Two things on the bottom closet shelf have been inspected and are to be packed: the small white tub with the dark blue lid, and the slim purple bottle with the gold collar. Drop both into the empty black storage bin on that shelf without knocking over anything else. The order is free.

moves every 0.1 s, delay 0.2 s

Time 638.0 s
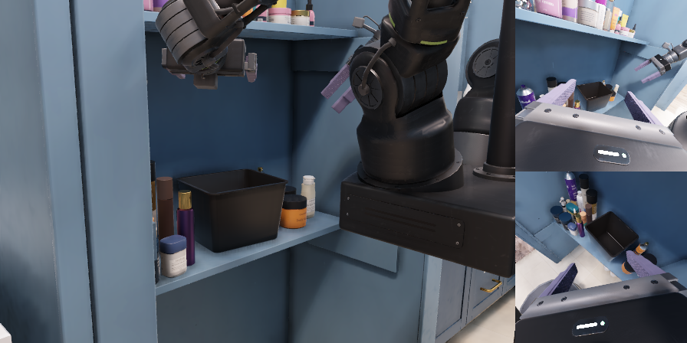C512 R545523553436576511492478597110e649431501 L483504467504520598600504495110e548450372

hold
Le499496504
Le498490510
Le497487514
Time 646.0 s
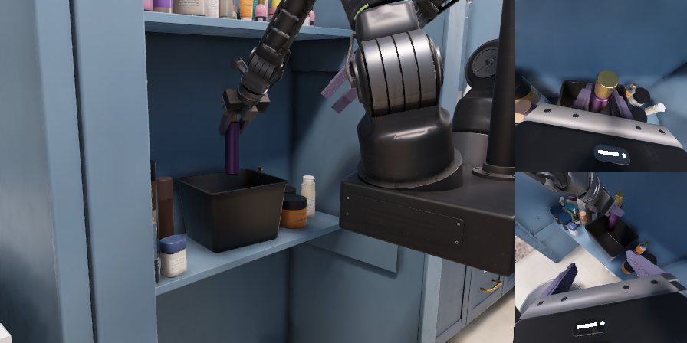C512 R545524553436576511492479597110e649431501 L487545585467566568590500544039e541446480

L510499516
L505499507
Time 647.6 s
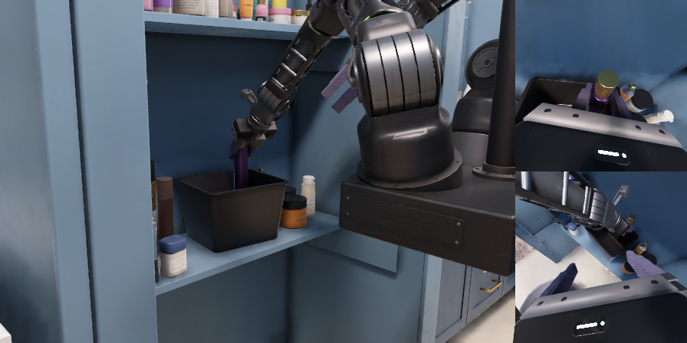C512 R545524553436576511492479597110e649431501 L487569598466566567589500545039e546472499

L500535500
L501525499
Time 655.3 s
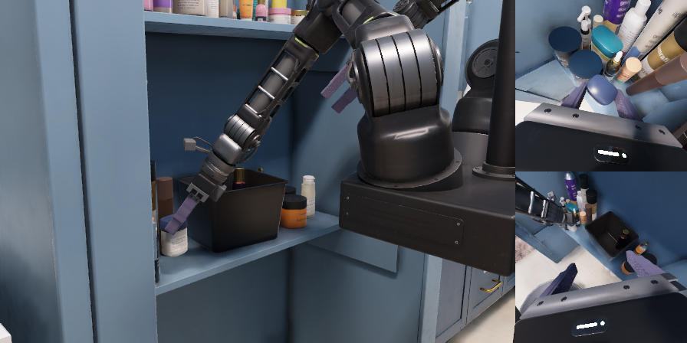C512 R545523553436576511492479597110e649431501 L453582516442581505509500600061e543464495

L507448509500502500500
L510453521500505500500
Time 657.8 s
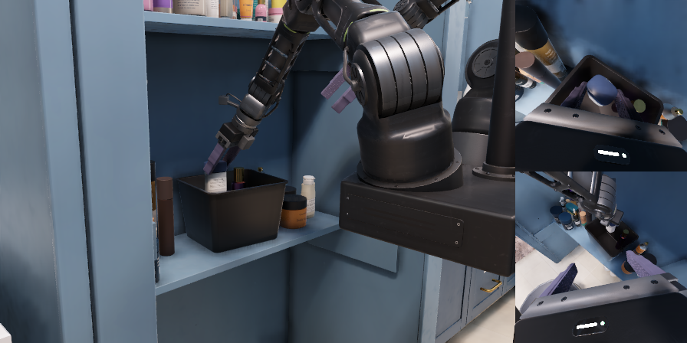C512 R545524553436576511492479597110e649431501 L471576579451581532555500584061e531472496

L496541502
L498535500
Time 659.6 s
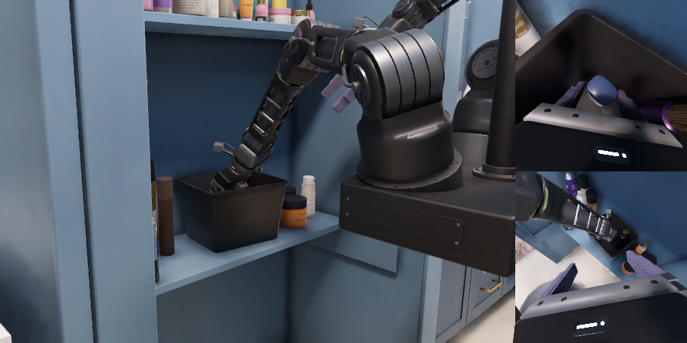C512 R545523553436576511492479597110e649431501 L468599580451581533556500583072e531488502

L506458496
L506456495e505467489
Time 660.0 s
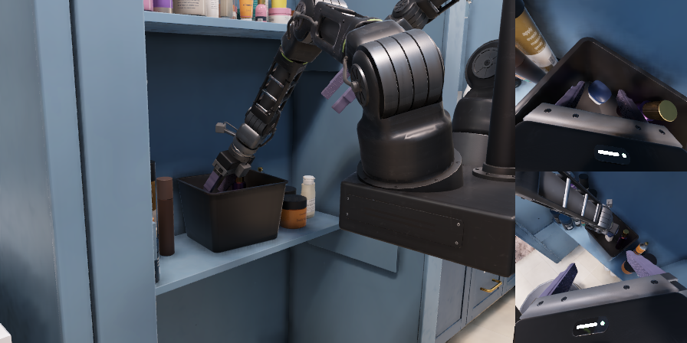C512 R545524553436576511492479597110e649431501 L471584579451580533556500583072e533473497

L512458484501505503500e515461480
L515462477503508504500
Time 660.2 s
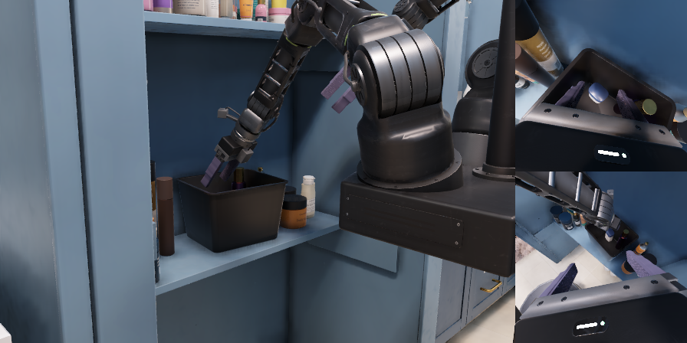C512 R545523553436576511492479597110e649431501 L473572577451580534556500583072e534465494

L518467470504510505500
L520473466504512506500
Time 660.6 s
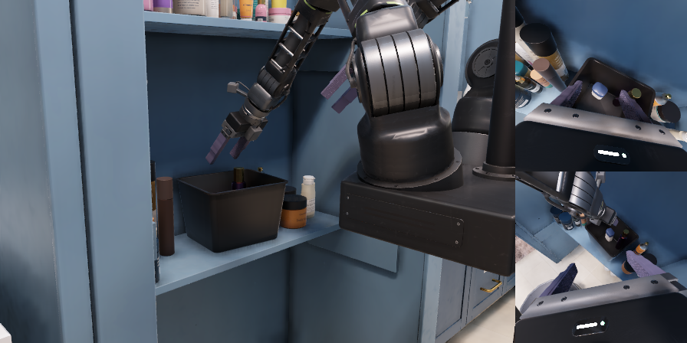C512 R545523553436576511492479597110e649431501 L479559567451575544567500574090e553450484

L512484477504508504500e543505492
L507489485503505503500e526504494
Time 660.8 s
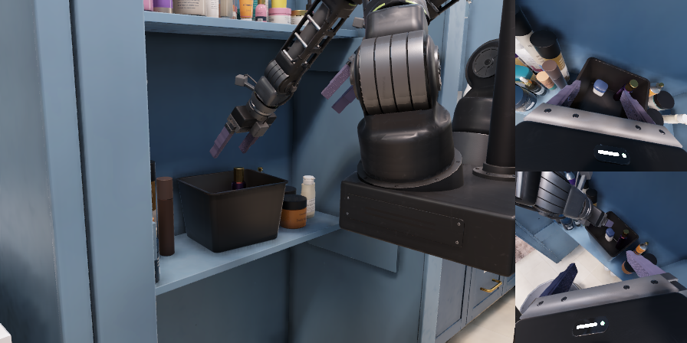C512 R546523553436576511492479597110e649431501 L484554560453572551573500568090e567450482

L503495492501503501500e512502497
Le503501499
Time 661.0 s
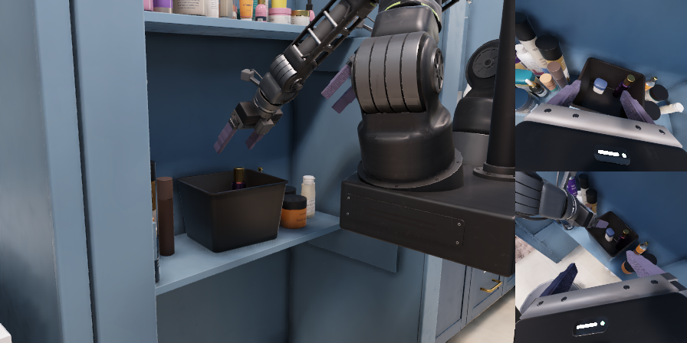C512 R546523553436576511492479597110e649431501 L486551555454569556577500564090e573451480

hold
hold
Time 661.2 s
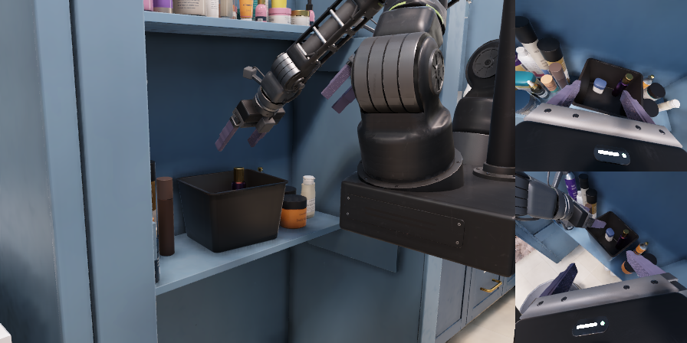C512 R546523553436576511492479597110e649431501 L487550554455568557578500562090e574451480

L500499499
hold
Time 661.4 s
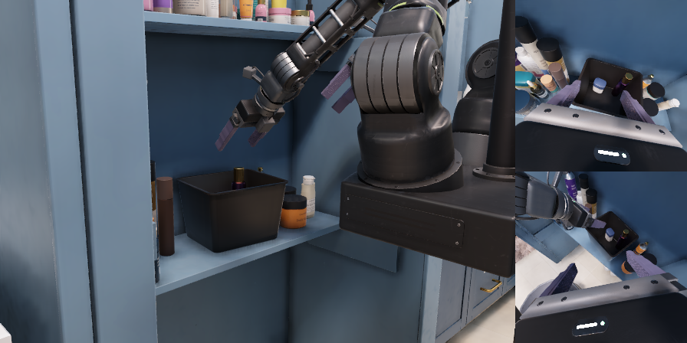C512 R545524553436576511492479597110e649431501 L487550554455568557578500562090e574451480

hold
hold
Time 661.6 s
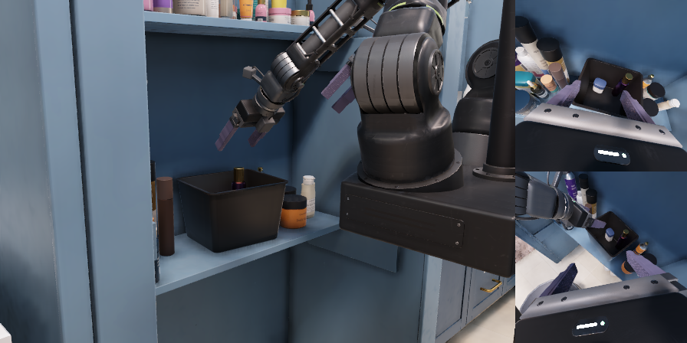C512 R545523553436576511492479597110e649431501 L487550554455569557578500562090e574451480

hold
hold
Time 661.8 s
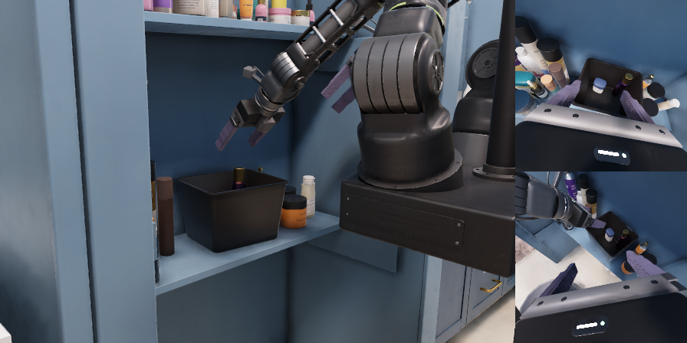C512 R546523553436576511492479597110e649431501 L487550554455569557578500562090e574451480

hold
hold
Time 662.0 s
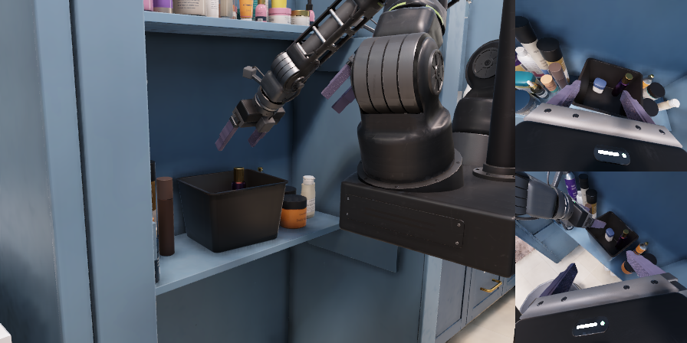C512 R546523553436576511492479597110e649431501 L487550554455569557578500562090e574451480

done
